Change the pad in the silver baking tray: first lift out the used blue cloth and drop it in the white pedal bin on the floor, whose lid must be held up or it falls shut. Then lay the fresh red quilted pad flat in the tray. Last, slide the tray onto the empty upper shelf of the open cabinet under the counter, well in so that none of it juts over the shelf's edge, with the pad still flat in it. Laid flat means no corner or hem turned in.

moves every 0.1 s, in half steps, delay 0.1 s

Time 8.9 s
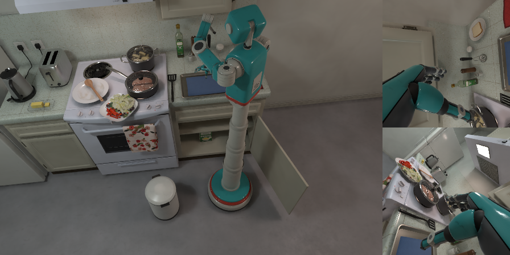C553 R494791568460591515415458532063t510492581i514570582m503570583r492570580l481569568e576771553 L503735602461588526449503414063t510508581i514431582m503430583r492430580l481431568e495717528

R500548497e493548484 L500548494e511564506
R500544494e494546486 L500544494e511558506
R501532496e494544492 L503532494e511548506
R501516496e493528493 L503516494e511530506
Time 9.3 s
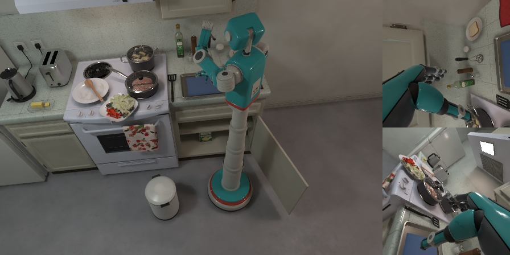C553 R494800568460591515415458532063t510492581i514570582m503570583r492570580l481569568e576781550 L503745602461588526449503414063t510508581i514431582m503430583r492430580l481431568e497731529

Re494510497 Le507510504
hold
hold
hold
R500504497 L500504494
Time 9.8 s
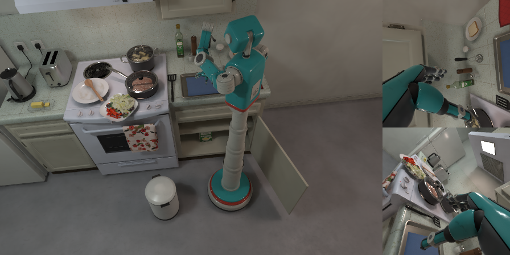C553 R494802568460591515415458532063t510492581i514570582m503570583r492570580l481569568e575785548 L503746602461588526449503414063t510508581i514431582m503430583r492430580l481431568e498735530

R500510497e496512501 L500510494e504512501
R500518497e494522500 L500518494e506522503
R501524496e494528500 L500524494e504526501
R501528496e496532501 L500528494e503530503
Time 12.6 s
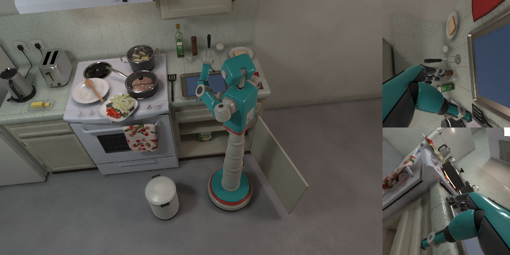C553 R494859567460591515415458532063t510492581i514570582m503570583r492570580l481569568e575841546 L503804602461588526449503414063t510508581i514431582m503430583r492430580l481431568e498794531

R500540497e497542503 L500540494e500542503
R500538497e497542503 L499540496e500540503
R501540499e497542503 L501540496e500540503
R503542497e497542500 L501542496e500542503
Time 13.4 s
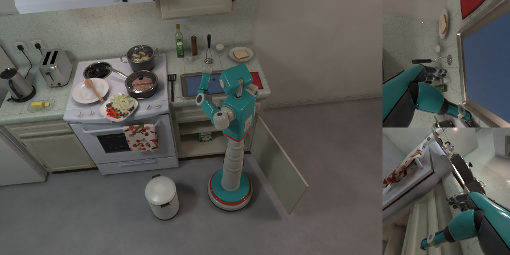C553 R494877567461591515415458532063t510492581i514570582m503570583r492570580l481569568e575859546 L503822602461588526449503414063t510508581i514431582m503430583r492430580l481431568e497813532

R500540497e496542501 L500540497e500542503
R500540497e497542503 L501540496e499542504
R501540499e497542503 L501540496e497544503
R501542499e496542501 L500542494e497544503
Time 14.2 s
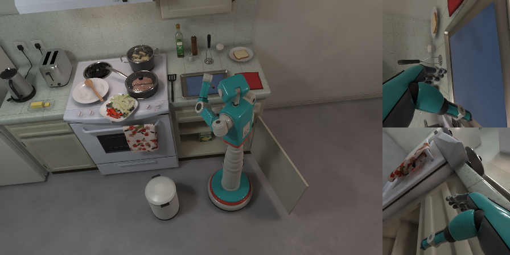C553 R494895568461591515415458532063t510492581i514570582m503570583r492570580l481569568e575877546 L503839602461588526449503414063t510508581i514431582m503430583r492430580l481431568e496833533

R500526497e496540504 L500526497e497532506
R500520497e494530503 L501518496e499524504
R501512499e496518501 L501512496e500516503
R501506499 L501506496
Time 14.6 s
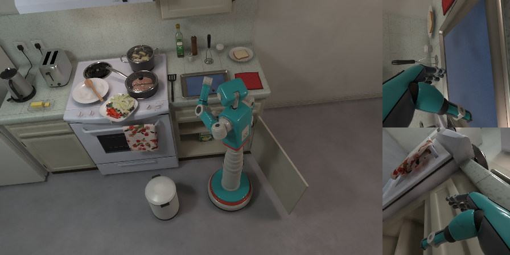C553 R494901567461591515415458532063t510492581i514570582m503570583r492570580l481569568e574885546 L503846602461588526449503414063t510508581i514431582m503430583r492430580l481431568e495840534

hold
hold
hold
L503532517e503498503
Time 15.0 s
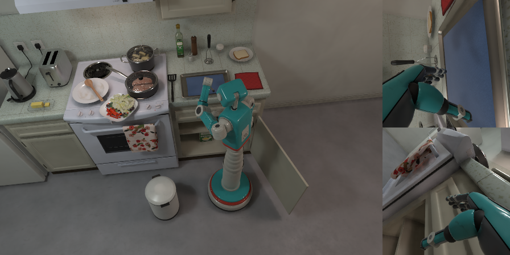C553 R494902568460591515415458532063t510492581i514570582m503570583r492570580l481569568e574886545 L503846602461588526449503414063t510508581i514431582m503430583r492430580l481431568e496841534

L507562535e510494507
R500500497 L507566538e517490508
L506558528e518488513
L503544514e511496506
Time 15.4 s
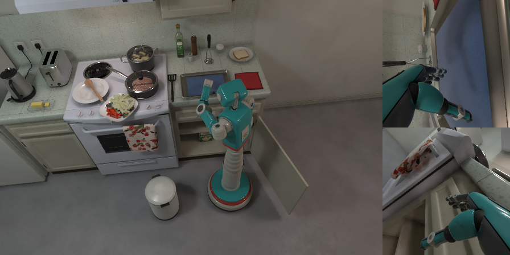C553 R494902568460591515415458532063t510492581i514570582m503570583r492570580l481569568e574886545 L504858609461588526449503414063t510508581i514431582m503430583r492430580l481431568e497840535

L501530501e503504500
L501514496
hold
Lt503499501
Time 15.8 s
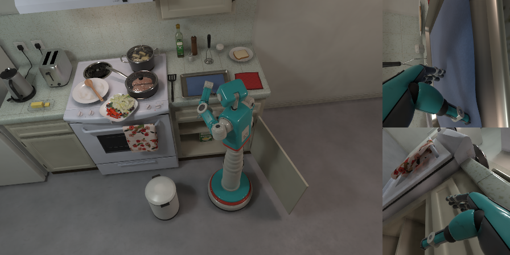C553 R494902567460591515415458532063t510492581i514570582m503570583r492570580l481569568e574886545 L504863611461588527449503414063t507508581i512429582m503430583r492430580l481431568e498840535

Lt504499501i503501501
Lt504498501i503502501r500504500l500503502
Lt503489503i502506502m500503500r500506500l500504502
Lt503481504i502510503m500505501
Lt503475503i501513503m500507501
Lt504477502i501514503m500506500r500502500l500502501
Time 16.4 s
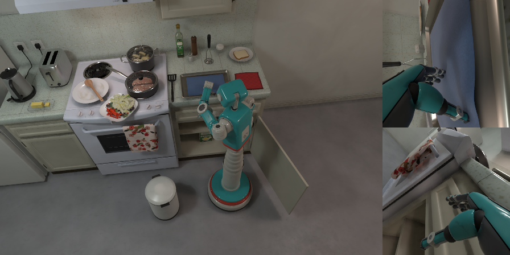C553 R494902567461591515415458532063t510492581i514570582m503570583r492570580l481569568e574886546 L504863611461588527449503414063t506504582i512430582m503433583r492435580l481435570e499840535

Lt505483501i502513503r500502500
Lt505488499i502512502m500504500r500503500l500503501
Lt506489498i502515501m500506500r500504500l500503501
L499506496t507479491i502527497m500518498r500515500l500514502
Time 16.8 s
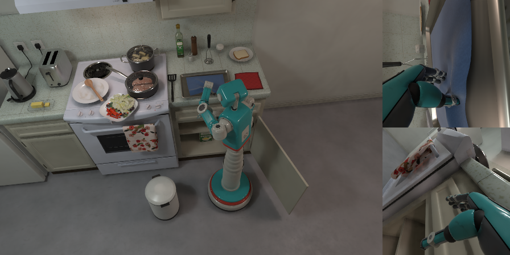C553 R494902567461591515415458532063t510492581i514570582m503570583r492570580l481569568e574886546 L504863611461588527449504414037t505485584i511436583m503439583r492437580l481437571e499840535

Li503526496r500518500l500517501
L497506494497500500500t504488494e496492501
L497504494t501495497i503515496m500508499r500510500l501510500e496490499
L497500494r500506500e499494499
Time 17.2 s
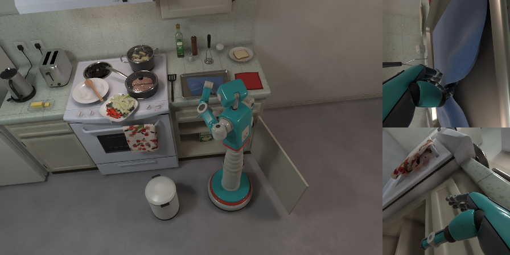C553 R494902568460591515415458532063t510492581i514570582m503570583r492570580l481569568e574886546 L505862611461588527448504414002t511467577i512455582m502455581r492454580l481454572e498839535

L499492493e497490500
L500484492t500495498i500510498m501505499r500503500l500502500e494486497
L500474489t500494498i500510498r500502500l500502500e492480500
L498464484m500505498r500502500l500502500e486474497
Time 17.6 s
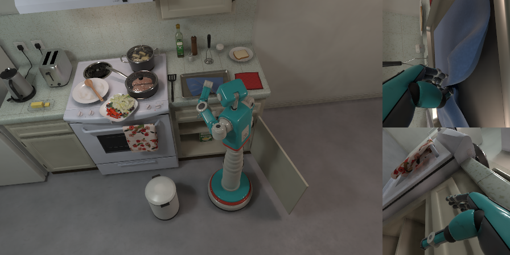C553 R494902568461591515415458532063t510492581i514570582m503570583r492570580l481569568e574886545 L504861611461588526449503414000t512468577i514458582m502458582r492460580l482459573e497836535

L496446476t500492496i500511496m500505498r500503500l500503500e474462489
L491428469t500491496i499511496m500506498r500503500e470450485
Re497500503 L488420463l500502500e470440479
L488420463m500506498e477432478
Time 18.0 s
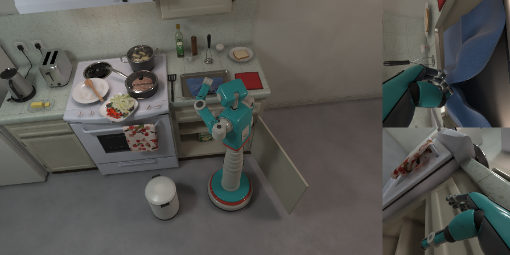C553 R494902567460591515415458532063t510492581i514570582m503570583r492570580l481569568e574886545 L503850607461588526449503414000t512468578i515459583m503459582r492463581l482462573e492828533

L488420463i499512496r500501500l500501500e483432472
L490424468e493436473
L494452477t500490495i499513495l500501500
Lm501506498r500501500
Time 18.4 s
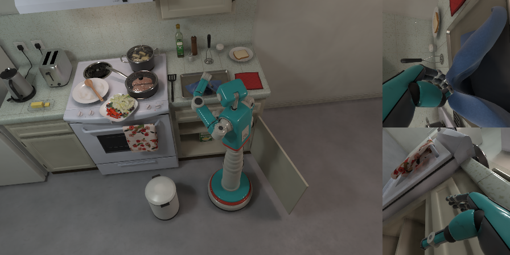C553 R494902567460591515415458532063t510492581i514570582m503570583r492570580l481569568e574886545 L500833600461588526449503414000t512468578i514459583m502460583r492465580l482463573e488814527

hold
hold
Lt501489495m500506497l500501500
hold
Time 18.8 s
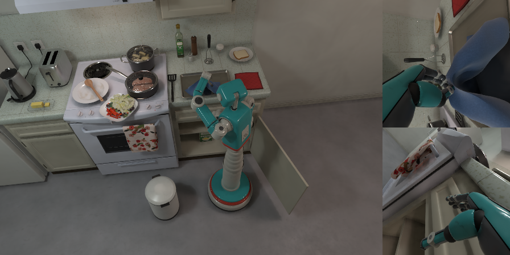C553 R494902567460591515415458532063t510492581i514570582m503570583r492570580l481569568e574886545 L500831599461588526449503414000t512468579i513459583m503460583r492466580l482464573e488812526

hold
L488496469513482476500i501514495m500507497r500501500
L478492439526466450500t501489494
L484486422538464442500
L498480425545466446500t500488494m501507497l500501500
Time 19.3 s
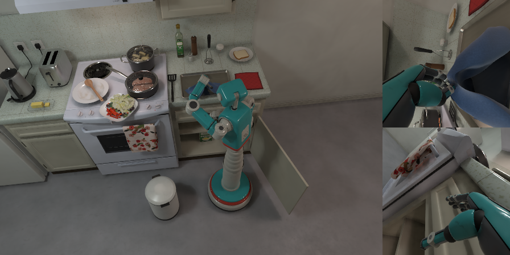C553 R494902567461591515415458532063t510492581i514570582m503570583r492570580l481569568e574886545 L497830592477591533466524409000t513468579i515459583m502461583r492467581l482465573e479813519

L502470435552470450500
L497460446559472454500r500501500
L477452458562470460500
L456450468562464466500
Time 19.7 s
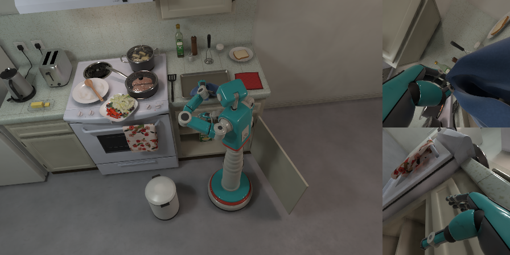C553 R494902567461591515415458532063t510492581i514570582m503570583r492570580l481569568e574886545 L497822579496575566501566425000t513468579i516459583m503465581r492467581l482466573e467820503

L435452475558456470500
L421458478554450471500i497514494l500501500
L418470475548444471500e499542496
L421484467542442469500e503536503
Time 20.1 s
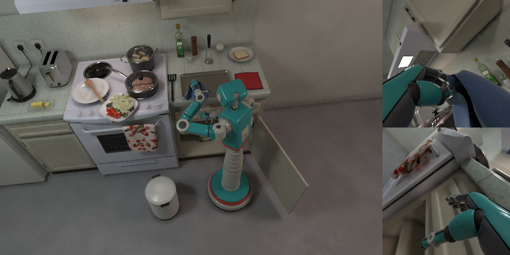C553 R493902567461591515415458532063t510492581i514570582m503570583r492570580l481569568e574886545 L481812574483545588538585464000t512467579i515459583m503467580r492468580l482466573e464832498

L425498457538440464500e504534504
L426514450535440462500e506534503
L430530443531440457500e507534504
L436546437525440455500e507534501
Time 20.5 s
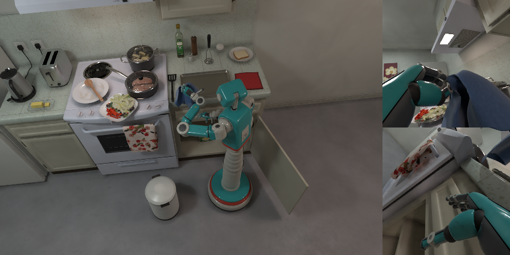C553 R493902567461591515415458532063t510492581i514570582m503570583r492570580l481569568e574886545 L464813564455528584566574510000t511467579i515459583m503467580r492468580l482467573e465840498

L447562431519438452500e507536499
L460570432517440452500e518552510
L476572442511450457500e547596527
L487572451503460463500t502489494e571612536
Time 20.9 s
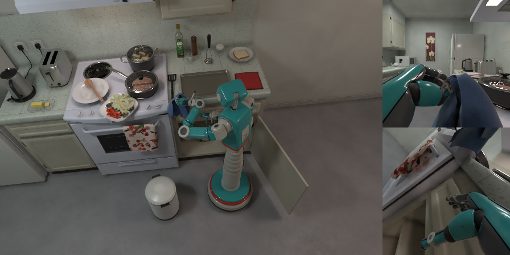C553 R493902567461591515415458532063t510492581i514570582m503570583r492570580l481569568e574886545 L452826550433536565573545551000t511467579i515459583m503467580r492468580l482467573e467849498

L491574455495464465500e579596530
L494580472471480472500e568570516
L494586492443498478500e544544495
L494580503428512482500e524526487
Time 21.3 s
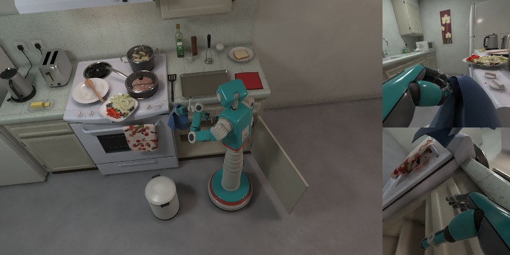C553 R494902567461591515415458532063t510492581i514570582m503570583r492570580l481569568e574886545 L450843542432558545571536561000t510467579i515459583m503467580r492468580l482467573e482869503

L496570504424518486500e513516487
L496562501425522488500e511514491
L496556501425524488500e507510490
L496554501426526489500e508508491
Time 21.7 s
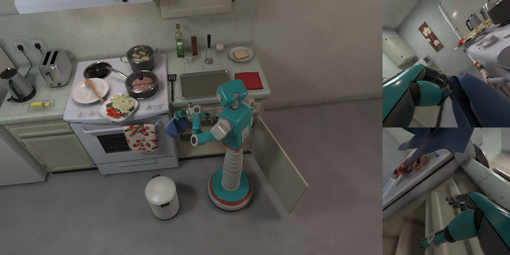C553 R493902567461591515415458532063t510492581i514570582m503570583r492570580l481569568e574886545 L449859542444582513582552525000t511467579i515459583m503467580r492468580l482467573e486873501

L496554499428528488500e510510493
L496552496428530488500e508508491
L494550494428532488500
L494550492429532486500
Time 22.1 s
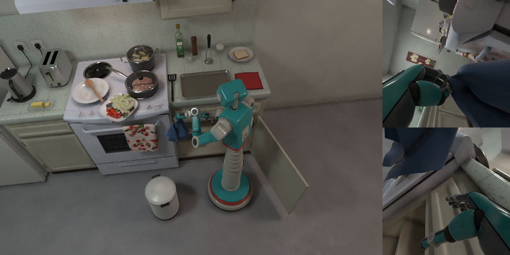C553 R493902567461591515415458532063t510492581i514570582m503570583r492570580l481569568e574886545 L448871541450584477586546478000t511467579i515459583m503467580r492468580l482467573e488875498

L494550489431534485500
L494550486432534486500
L493550484432536486500
L494548483432536484500
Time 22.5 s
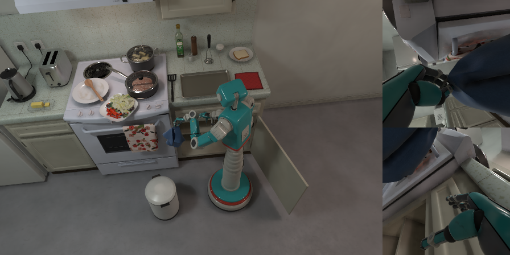C553 R493902567461591515415458532063t510492581i514570582m503570583r492570580l481569568e574886545 L446882537449569449579515440000t511467579i515459583m503467580r492468580l482467573e485875494

L494548480433536482500
L493548476435538481500
L491548475436540479500
L491550472438540478500
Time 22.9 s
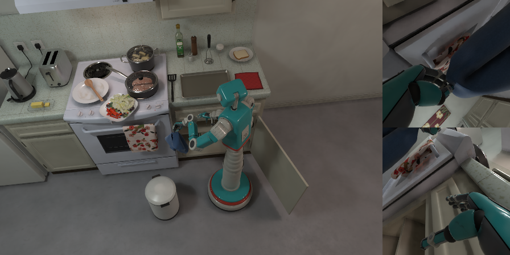C553 R493902567461591515415458532063t510492581i514570582m503570583r492570580l481569568e574886545 L444892533440547435558470424000t511467579i515459583m503467580r492468580l482467573e483873491

L493550468436540476500
L493548465438542475500
L493548462440542472500
L493550456440542469500
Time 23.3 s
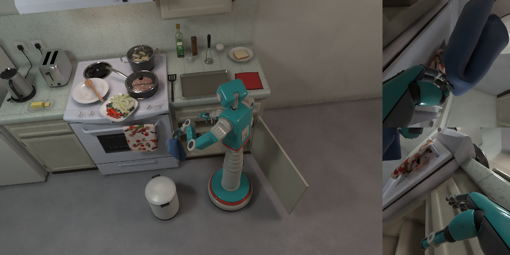C553 R493902567461591515415458532063t510492581i514570582m503570583r492570580l481569568e574886545 L441903526427529438526428436000t511466579i515459583m503467580r492468580l482467573e481872487

L493550451442542468500
L492548445445542465500
L494548441445542462500
L495548434447542459500
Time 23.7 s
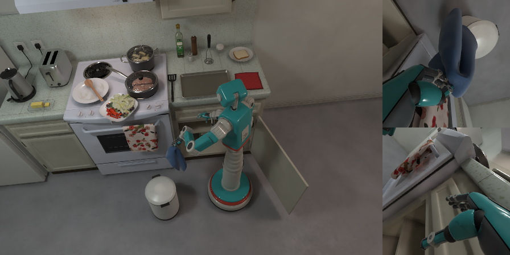C553 R493902567461591515415458532063t510492581i514570582m503570583r492570580l481569568e574886545 L439914515416525452489405470000t511466579i515459583m503467580r492468580l482467573e479870482

L497544432453540457500
L498526453470524471500
L501508482489508489500
hold
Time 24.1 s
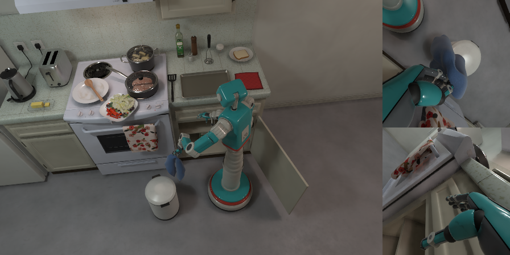C553 R493902567461591515415458532063t510492581i514570582m503570583r492570580l481569568e574886545 L438922504414535463462408503000t511466579i515459583m503467580r492468580l482467573e478868478

hold
hold
hold
L501498501
